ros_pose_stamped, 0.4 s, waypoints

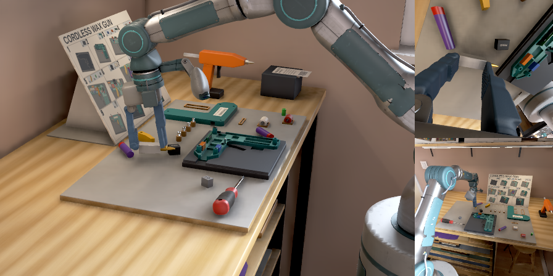R 653 -85 62, -19 -5 -98, -94 -27 20, 48. Base. Camera 201 1349 628, 22 -91 -35, -97 -25 5
pose: {position: {x: 0.6533, y: -0.0849, z: 0.0621}, orientation: {x: 0.795, y: -0.598, z: -0.060, w: 0.079}}
gripper: {position: 0.0483}
base: {forward: 0.0000, left: 0.0000, turn_left: 0.000}

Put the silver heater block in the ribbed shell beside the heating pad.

pose: {position: {x: 0.6176, y: -0.0957, z: 0.0887}, orientation: {x: 0.562, y: -0.825, z: -0.049, w: 0.040}}
gripper: {position: 0.0386}
base: {forward: 0.0000, left: 0.0001, turn_left: 0.000}
